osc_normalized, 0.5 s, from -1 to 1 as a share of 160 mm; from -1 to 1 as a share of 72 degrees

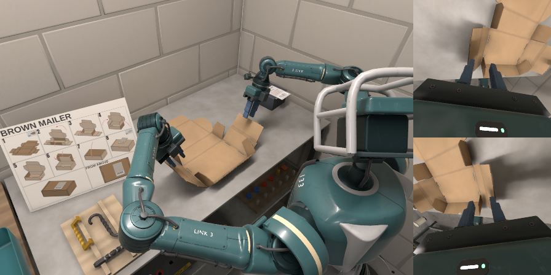R 513 -180 148, 0 36 -93, 3 -93 -36, 34. L 498 195 149, 2 -36 -93, 5 -93 36, 34. Base. Camera -59 533 825, 57 -48 -67, -65 -76 0

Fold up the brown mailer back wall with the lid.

[0.000, 0.110, 0.197, -0.109, -0.001, -0.001, 0.37, 0.000, -0.108, 0.191, 0.106, 0.003, -0.001, 0.38, 0.000, 0.000, 0.000]
